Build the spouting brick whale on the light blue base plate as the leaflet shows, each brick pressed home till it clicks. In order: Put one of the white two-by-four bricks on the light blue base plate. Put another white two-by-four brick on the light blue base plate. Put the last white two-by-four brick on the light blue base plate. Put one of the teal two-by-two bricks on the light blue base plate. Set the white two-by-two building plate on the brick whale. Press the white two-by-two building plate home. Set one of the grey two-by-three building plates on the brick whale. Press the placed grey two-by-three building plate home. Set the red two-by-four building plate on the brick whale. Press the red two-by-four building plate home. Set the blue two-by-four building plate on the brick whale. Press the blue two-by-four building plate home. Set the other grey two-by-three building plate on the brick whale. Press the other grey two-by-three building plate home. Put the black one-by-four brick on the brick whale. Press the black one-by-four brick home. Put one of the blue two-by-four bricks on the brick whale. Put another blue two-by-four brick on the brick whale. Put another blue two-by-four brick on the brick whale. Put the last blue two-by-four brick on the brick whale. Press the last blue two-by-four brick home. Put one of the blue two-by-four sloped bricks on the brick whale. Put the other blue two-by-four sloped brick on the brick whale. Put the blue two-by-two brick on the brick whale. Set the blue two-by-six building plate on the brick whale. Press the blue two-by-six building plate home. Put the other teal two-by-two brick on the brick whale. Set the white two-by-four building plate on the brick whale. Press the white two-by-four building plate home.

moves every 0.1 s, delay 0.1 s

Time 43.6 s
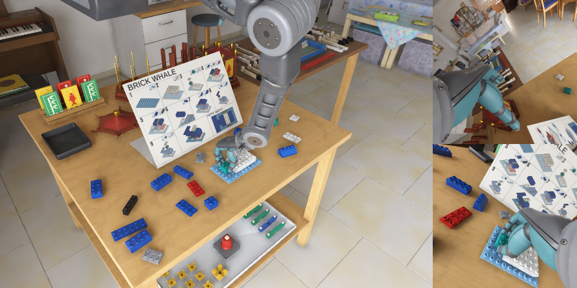C538 R512675449499600499433500574025t516527624i523567626m505567625r490543556e533543405 L516589558499600501425500434096t515512623i521394624m504394625r487393622e433548606

R499501500
R501501499
hold
R500501500
hold
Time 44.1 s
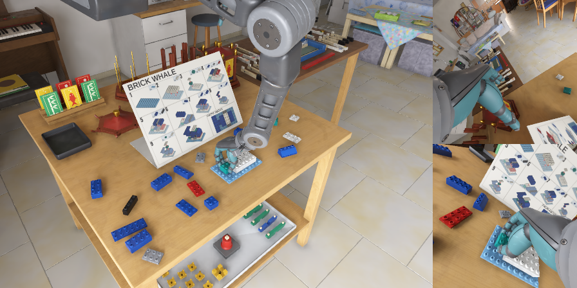C538 R512675449499600499433499574025t515527624i523567626m505567625r490543556e533544405 L516589558499600501425500434096t515512623i521394624m504394625r487393622e433548606

R499501500
R499502500
R499505499
R499508499
R499511499t503537484r500500499
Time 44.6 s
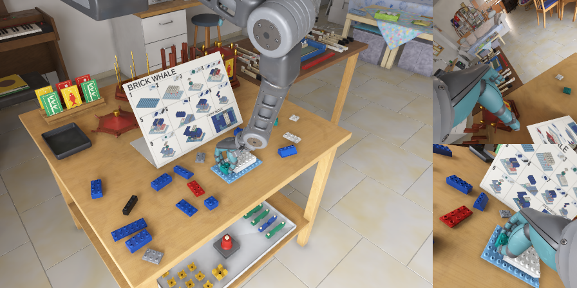C538 R512676449499600499433499574025t515527624i523567625m505567625r490543556e533544405 L516589558499600501425500434096t515512623i521394624m504394625r487393622e433548606

R499511498
R499510498499500499500t504537484
hold
hold
R499510498
R499509498t503529490i499485496m500486495
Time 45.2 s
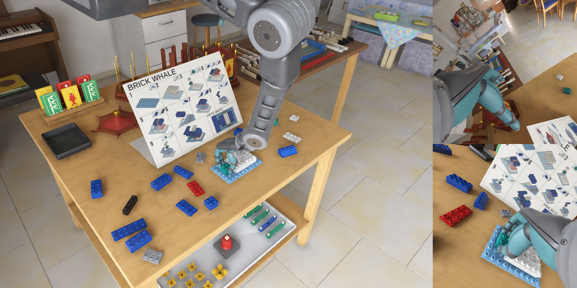C538 R512677449499600499433500574025t515527624i523567625m505567625r490543556e533545405 L516589558499600500425500434096t515512623i521394624m504394625r487393622e433548606

R499504499t501510498i500495499m500495499
R500499500t500499500i500501500m500501500
R500498500500500500500t500497500i500503500m500503500
Rt500496500i499505500m500505500
Rt500492500i500508500m500508500r500498504
R500499500t500494500i500505500m500505500r500499505
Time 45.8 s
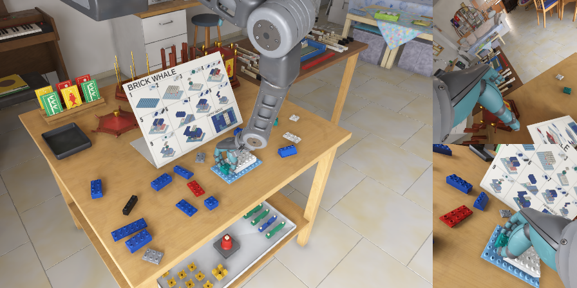C538 R512676449499600499433500574032t515523624i523571625m505570625r490543556e533544405 L516589558499600501425500434096t515512623i521394624m504394625r487393622e433548606

R500496500t500497500i501502500m501502500r500499505
R500492500i501499500r500499506
R501486500t500501500r500499505
R501483499r500499504
R500484500
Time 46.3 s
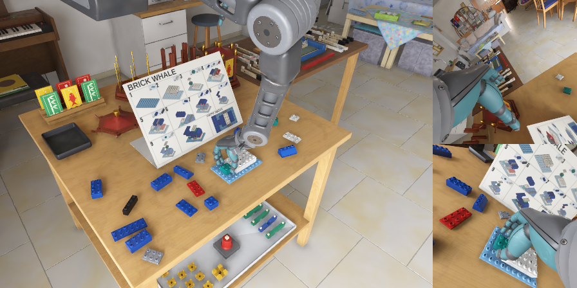C538 R512673449499600499433500574042t515518624i524575625m506575625r490541564e533541404 L516589558499600501425500434096t515512623i521394624m504394625r487393622e433548606

R500488500
R500493500
hold
hold
hold
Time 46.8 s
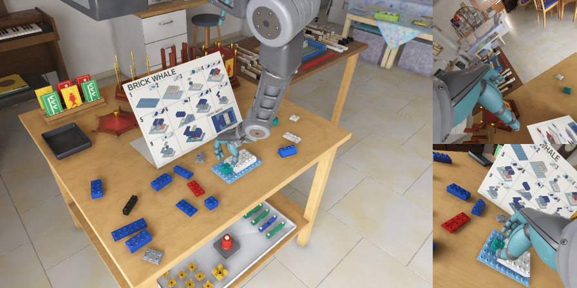C538 R512668449499600499433500574041t515519624i524575625m506575625r490540566e532537401 L516589558499600501425500434096t515512623i521394624m504394625r487393622e433548606

Rt500499500i500502500m500499500
Rt500493502i498509502m499491497
Rt500482501i496520501m498476479
Rt500475499i495525499m499471459
Rt500477497i494521496m501480459
Ri495511497m501494476
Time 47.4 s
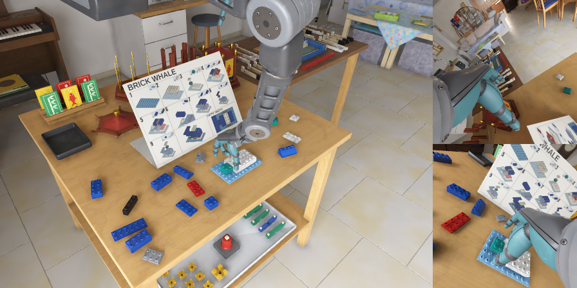C538 R512668449499600499433500574060t515498625i519599626m505546593r490540566e532537401 L516589558499600501425500434096t515512623i521394624m504394625r487393622e433548606

Rm501498492
Rm501500495
hold
Rm500501497
R502497504t501515501i500489501
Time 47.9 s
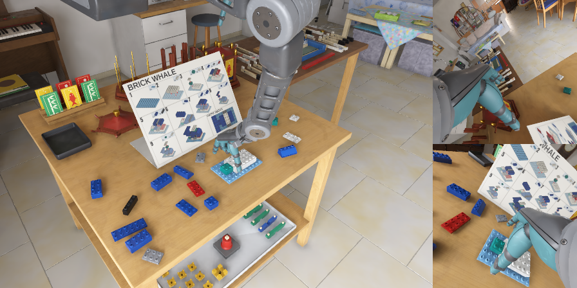C538 R512668449499600499433500574072t515488623i515606624m507543575r490540566e532537401 L516589558499600501425500434096t515512623i521394624m504394625r487393622e433548606

R507492510500499500500t501517500i500489502
R514491520500497500500t500515497i500487500
R521495529500496500500t500510491i500488490e508505512
R526500537500495500500t500511484i500488487
R527502539500495500500t501510486i501489484
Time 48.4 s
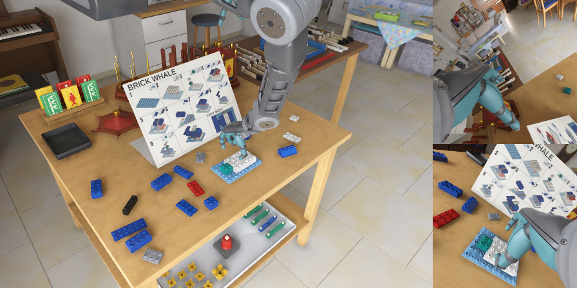C538 R518665458499600499430500571040t516509618i515585620m506544574r490540566e534537403 L516589558499600501425500434096t515512623i521394624m504394625r487393622e433548606

R528503540500494500500t500504492i500497493
R527503539500494500500t500502497i501497495
R527503539500495500500t500505499i501496498m500500499r500500499
R527503538500495500500t500501500i500498499m499500500r500500501
R527503538501495499500m500499500
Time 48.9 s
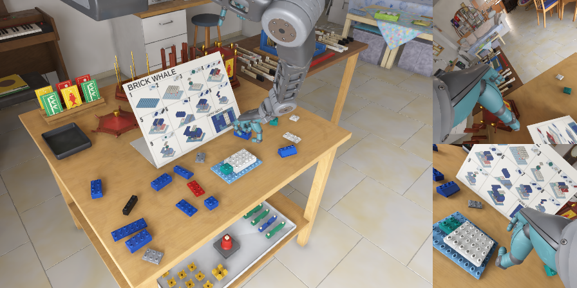C538 R532666477499600499423500564026t516519606i517576607m506544574r490540565e541543417 L516589558499600501425500434096t515512623i521394624m504394625r487393622e433548606

R527503539501495499500m500500501r500500501
R526503537500495500500t500499500
R525503535500495500500
R521503530500496500500
R516502523m500500499
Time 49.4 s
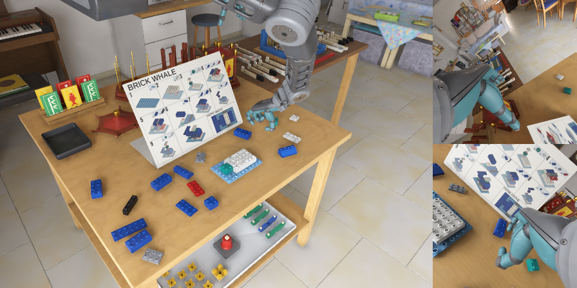C538 R545668496499600500418500557028t516517607i516576608m506544575r490540567e545549434 L516589558499600501425500434096t515512623i521394624m504394625r487393622e433548606

R510502514
R505501506
hold
hold
hold
B507500500
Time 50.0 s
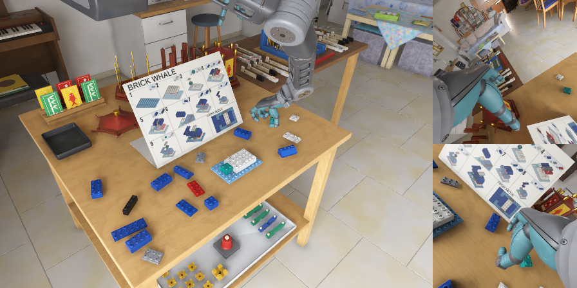C538 R548668501499600499417500556028t516517607i516576608m506544574r490540567e545552441 L516589558499600501425500434096t515512623i521394624m504394625r487393622e433548606

B520500500
B536500500
B550500500
R502499502 B560500500
B565500500
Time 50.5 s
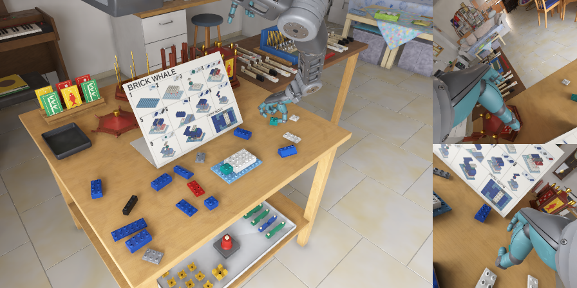C538 R560668510500600500417500556028t516517607i516576608m506544574r490540567e554552449 L527589567499600501425500434096t515512623i521394624m504394625r487393622e442548614

B565500501
B561500501
B553500500
B541500500
B527500500
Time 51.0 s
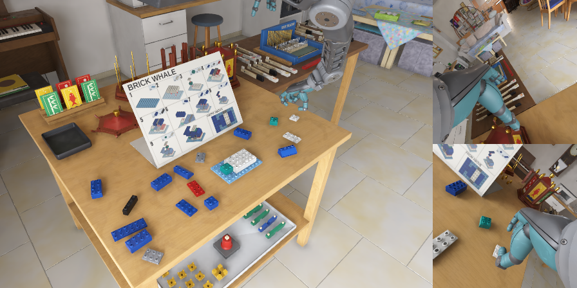C538 R583668531500600500417500556028t516517607i516576608m506544574r490540567e577552469 L550589588499600501425500434096t515512623i521394624m504394625r487393622e465548635

B512500500
hold
hold
hold
hold
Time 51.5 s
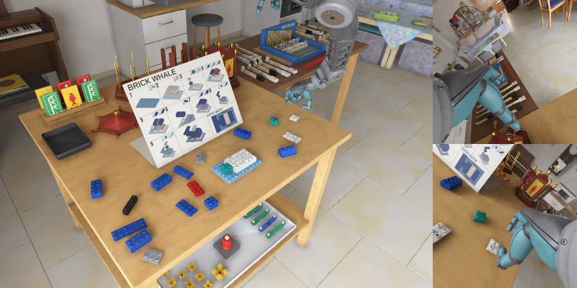C538 R586668534499600499417500556028t516517607i516576608m506544574r490540567e582552474 L553589591499600500425500434096t515512623i521394624m504394625r487393622e471548639

hold
hold
R500511499
R500520499
R499522499
R499515500
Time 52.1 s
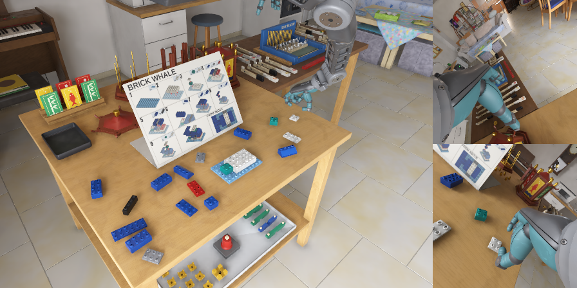C538 R586672533499600499417500556028t516517607i516576608m506544574r490540567e581555476 L553589591499600501425500434096t515512623i521394624m504394625r487393622e471548639

R501507500501500499500
hold
hold
hold
R500500500
hold
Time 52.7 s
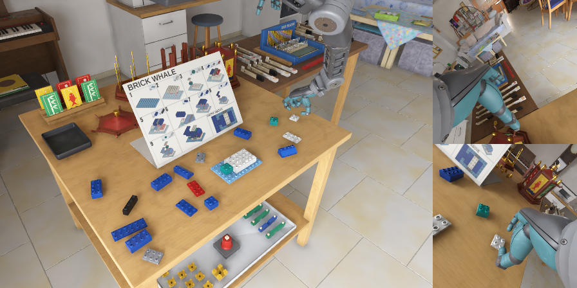C538 R586676534500600500417500556028t516517607i516576608m506544574r490540567e580558477 L553589591499600501425500434096t515512623i521394624m504394625r487393622e471548639

R500505499
R500512499
R499517499
R498517499
R500513499
R501508500
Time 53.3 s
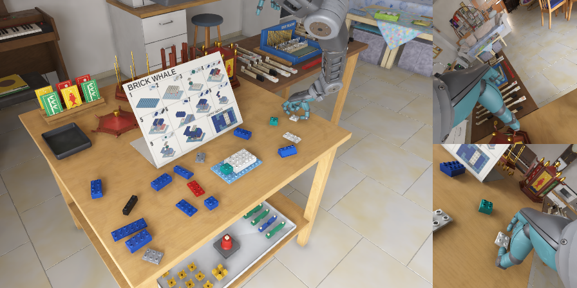C538 R586682533500600500417500556028t516517607i516576608m506544574r490540567e577563480 L553589591499600501425500434096t515512623i521394624m504394625r487393622e471548639

R501504500
R500502500
hold
hold
Rt500506500i501495500
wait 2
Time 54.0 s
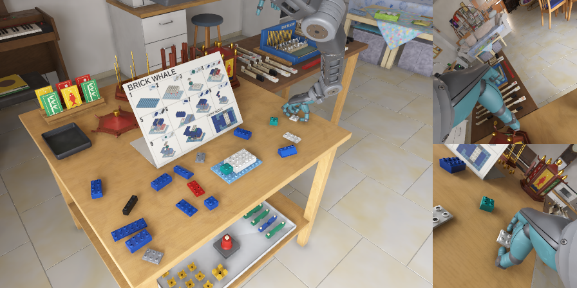C538 R586683533500600500417500556026t517518607i516575607m506544574r490540567e576564481 L553589591499600501425500434096t515512623i521394624m504394625r487393622e471548639

Ri500495501
hold
Rt500499500i500495500
Rt500496500i501495500
Ri501495500
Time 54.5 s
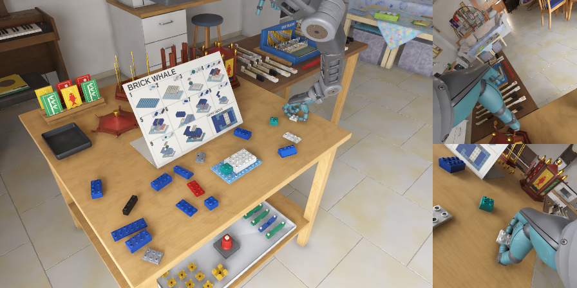C538 R586683534500600501417500556018t517523607i517568607m506544574r490540567e576564481 L553589591499600501425500434096t515512623i521394624m504394625r487393622e471548639

Rt500502500i500499500r500500499
Rt501506499i500500499m500500497r500500497
hold
Rt500505499i500497499m500500497r500500497
R499500500t500503499m500500497r500500497
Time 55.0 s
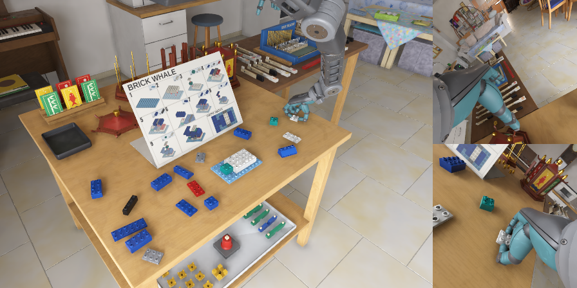C538 R586684533500600500417500556016t517524606i518567607m506544572r490540564e576564481 L553589591499600501425500434096t515512623i521394624m504394625r487393622e471548639

R499497500m500500497r500500497
R499492500m500500497r500500497
R500485500
R503479500499501500500i501495498m500500497r500501498
R507475499499503500500
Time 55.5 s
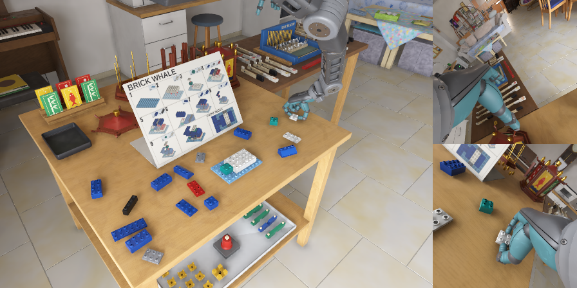C538 R586681533500600500417500556015t517525606i517567608m506544567r490540560e578562479 L553589591499600501425500434096t515512623i521394624m504394625r487393622e471548639

R513477498498507501500
R520482495497512502500m500501499r500501499
R525488495496514502500
R529491494496514502500
R527495495497511501500
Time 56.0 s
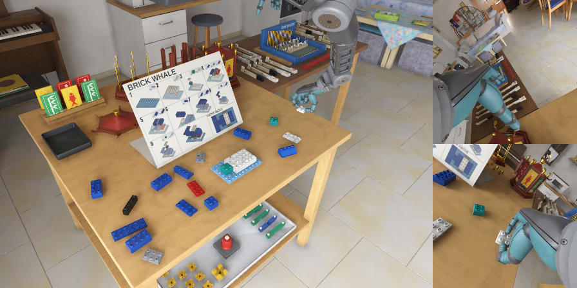C538 R593671531498600496426501567016t517525606i517567608m506545565r490542558e581555474 L553589591499600501425500434096t515512623i521394624m504394625r487393622e471548639

R523497495498506501500
R515499496
R508499498
hold
hold
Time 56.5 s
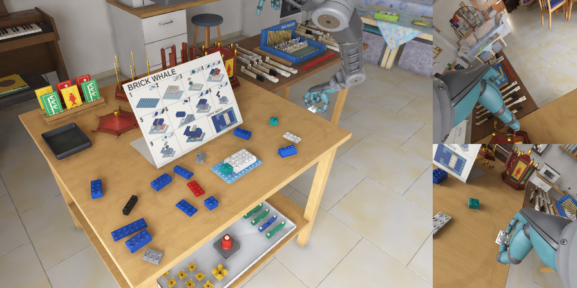C538 R603669529496600493433502574016t517525606i517567608m506545565r490542558e581555476 L553589591499600501425500434096t515512623i521394624m504394625r487393622e471548639

B499500500
B495500500
R500500500 B487500500
B478500500
R498501499500501500500 B468500500
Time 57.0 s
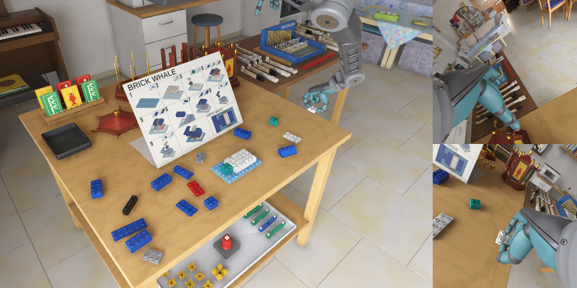C538 R601669528496600493433503574016t517525606i517567608m506545565r490542558e580555475 L551589589499600501425500434096t515512623i521394624m504394625r487393622e469548638

B459500500
B451500500
B444500500
B438500500
B433500500
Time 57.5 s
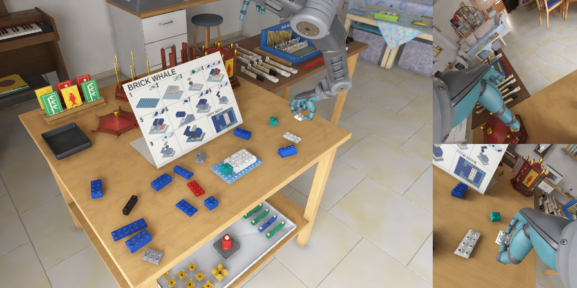C538 R584669512496600493434503575016t517525606i517567608m506545565r490542558e564555461 L534589574499600501425500434096t515512623i521394624m504394625r487393622e454548624

B429500500
B426500500
B424500500
B424500500
B425500500
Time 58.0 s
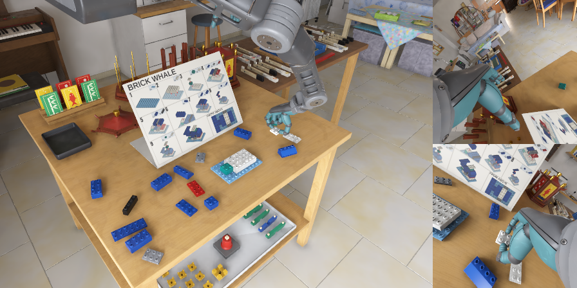C538 R556669488496600493434503575016t517525606i517567608m506545565r490542558e537555437 L507589550499600501425500434096t515512623i521394624m504394625r487393622e427548601

Rt499502499 B427500500
B430500500
B434500500
B440500500
B447500500
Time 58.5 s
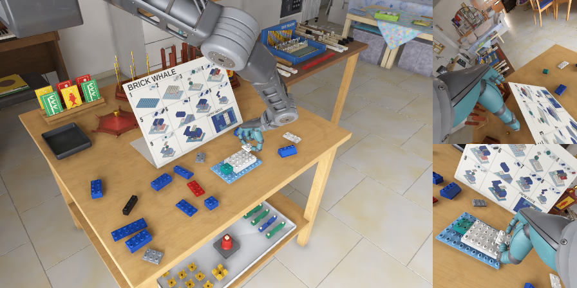C538 R530669465496600493434503575016t517525607i517567608m506545565r490542558e510555413 L480589526499600501425500434096t515512623i521394624m504394625r487393622e400548577

B454500500
B462500500
B471500500
B481500500
B490500500
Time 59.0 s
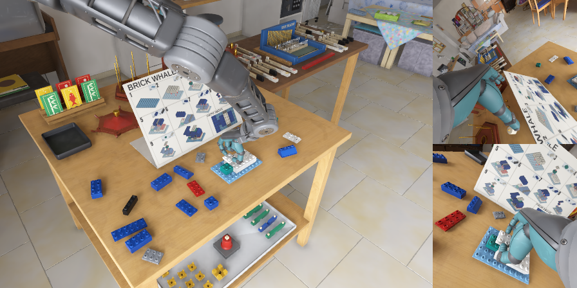C538 R515669451496600493434503575016t517525607i517567608m506545565r490542558e494555399 L465589513499600500425500434096t515512623i521394624m504394625r487393622e383548562

hold
hold
hold
hold
hold
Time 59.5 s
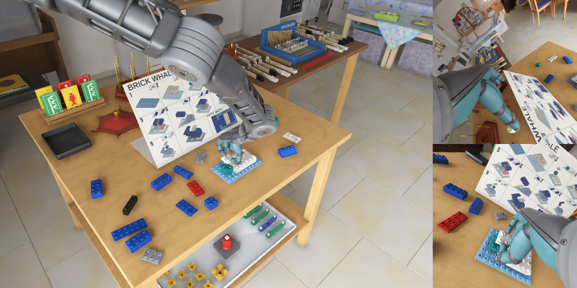C538 R514669451496600494434503575016t517525607i517567608m506545565r490542558e492555397 L464589512499600501425500434096t515512623i521394624m504394625r487393622e382548561

R498509499498501498500
R497517498496503496500
R496518498
R499511499
R501506499
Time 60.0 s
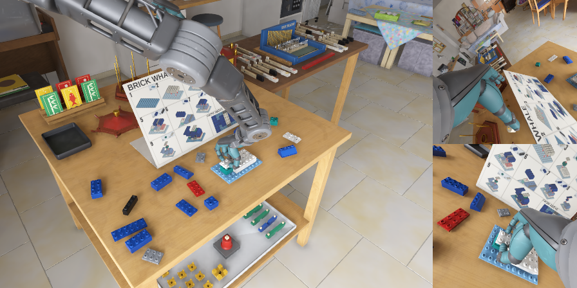C538 R513674450500599490436507576016t517525607i517567608m506545565r490542558e491557398 L464589512499600501425500434096t515512623i521394624m504394625r487393622e382548560

hold
R500501500
R501501499
R501501500
R501501502
